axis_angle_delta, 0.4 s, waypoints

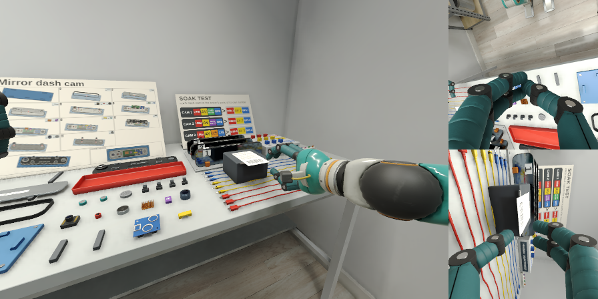R 536 -269 99, 97 10 -23, 23 2 97, 23, tips 0 -21 145, 12 20 146, -12 20 146. L 424 169 217, -10 -35 -93, 23 90 -37, 0, tips 0 6 145, 12 -3 146, -12 -3 146. Base. Head -17 18. Camera 197 -27 267, 91 -28 -31, -29 -96 0

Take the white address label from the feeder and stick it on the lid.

right position: 4.4 0.6 -2.2; rotation: 0.15 -0.99 0.06 1.6; gripper: 2.3; thumb: 0.0 0.0 -0.1; index: 0.0 0.0 0.0; middle: 0.0 0.0 0.0
left position: 0.0 0.0 0.0; thumb: 0.0 -0.1 0.0; index: 0.0 0.2 0.0; middle: 0.0 0.2 0.0
base: 0.0 0.0 0.0
head: 0.2 0.1
